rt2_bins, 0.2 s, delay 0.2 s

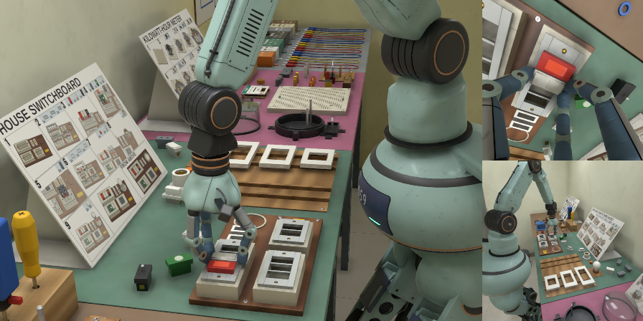R 417 166 57, 4 1 -100, 90 -43 3, 31, tips 0 -50 148, 9 6 148, -8 6 147. Base. Camera 548 1079 611, -18 -90 -39, -98 21 -3

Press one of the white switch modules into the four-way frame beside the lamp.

0 128 128 128 128 128 128 176 128 135 130 128 128 128 127 127 127 128 128 128
